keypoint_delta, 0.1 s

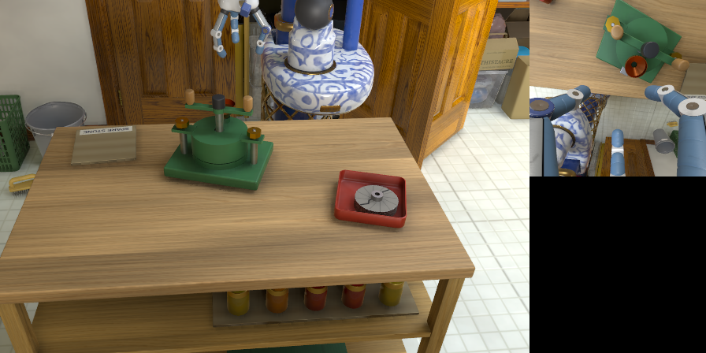R -50 483 1170, 1 100 1, -95 0 31, 80, tips 0 -48 146, 41 24 146, -42 24 147. Base. Camera 761, 1 59 81, 100 -2 0

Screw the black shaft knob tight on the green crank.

done
